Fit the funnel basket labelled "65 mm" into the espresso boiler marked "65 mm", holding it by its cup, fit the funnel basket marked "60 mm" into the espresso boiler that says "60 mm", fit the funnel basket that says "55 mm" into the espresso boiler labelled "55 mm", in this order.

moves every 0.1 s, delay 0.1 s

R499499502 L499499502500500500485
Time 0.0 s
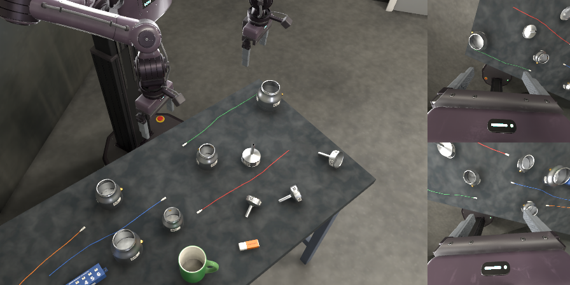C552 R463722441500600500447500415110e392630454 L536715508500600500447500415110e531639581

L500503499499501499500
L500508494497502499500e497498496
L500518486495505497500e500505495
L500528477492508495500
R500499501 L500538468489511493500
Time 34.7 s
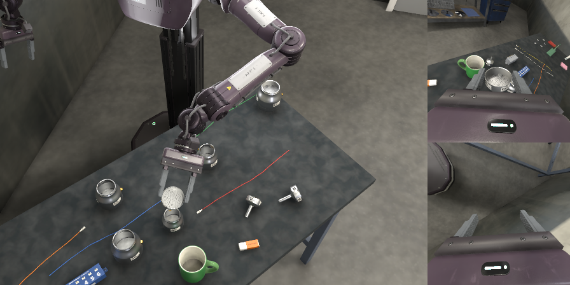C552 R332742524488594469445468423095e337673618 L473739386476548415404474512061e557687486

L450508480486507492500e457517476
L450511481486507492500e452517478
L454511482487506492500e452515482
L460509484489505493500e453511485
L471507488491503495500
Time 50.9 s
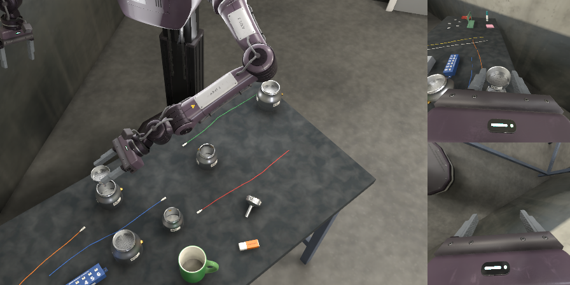C552 R332742524488594469445468423095e337673619 L417755417418539458454500589056e537693475

L502529501
L502526501499500500500e489511500
L501519501
L501512501
L501509501
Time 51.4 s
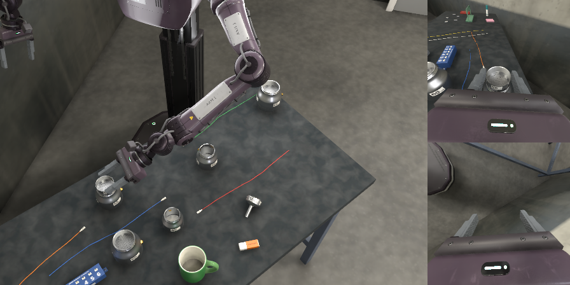C552 R332742524488594469445468423095e337673619 L418769417418539458454501589056e532700475

L502508501
L502506501
L502503500
L501501500
hold
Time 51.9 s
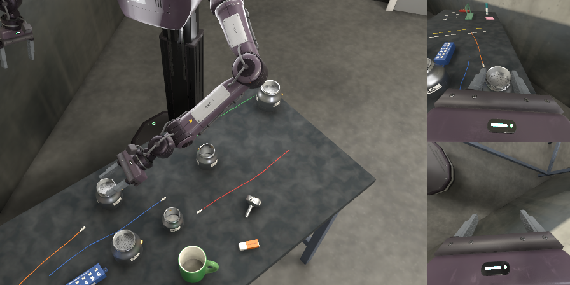C552 R332742524488594469445468423095e337673619 L418772417418539458454501589056e531702476

hold
L501500501500500500529
hold
hold
hold
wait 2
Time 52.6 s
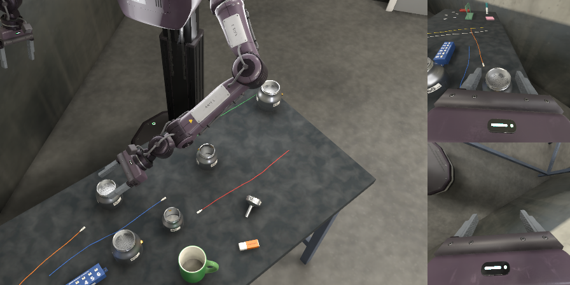C552 R332742524488594469445468423095e337673618 L418772417418539458454500589084e531703476

L502496501
L504492502
L507483503
L510472505
L513463506e521479501
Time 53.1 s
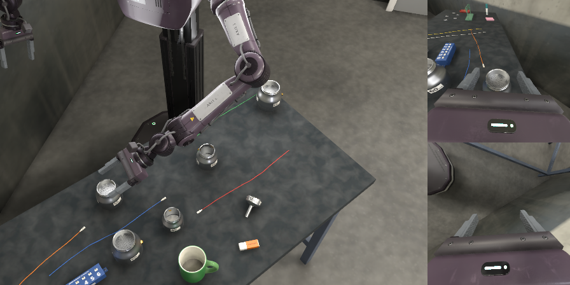C552 R332742524488594469445468423095e337673619 L419769418418539458454501589085e534701476

L515456508e524475503
L515456508e525477506
L513460507e520481506
L510469505
L507480503
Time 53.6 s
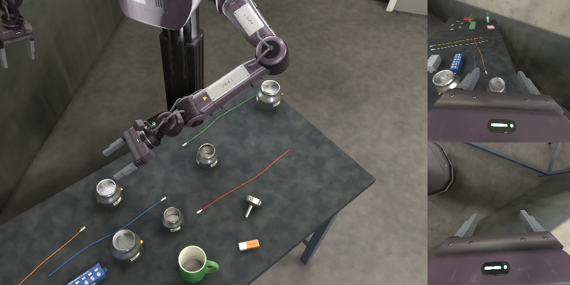C552 R332742524488594469445468423095e337673619 L426747421418539458454501589085e547689479

L504490502
hold
hold
hold
hold
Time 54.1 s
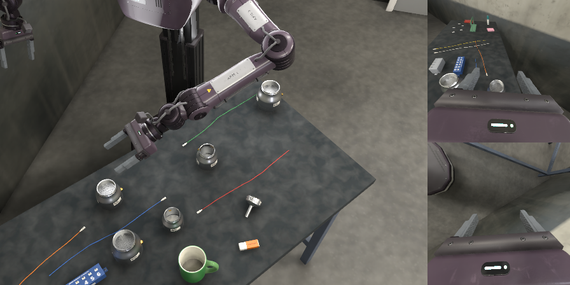C552 R332742524488594469445468423095e337673618 L428741422418539458454501589085e550686480

hold
hold
L501499501
hold
L501499501
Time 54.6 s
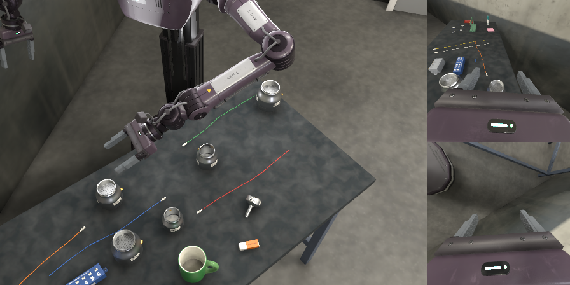C552 R332742524488594469445468423095e337673618 L428741422418539458454501589085e550686480

hold
hold
hold
hold
hold
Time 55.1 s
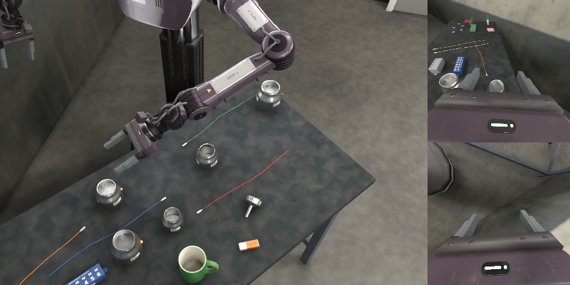C552 R332742524488594469445468423095e337673618 L428741422418539458454501589085e550686480

done
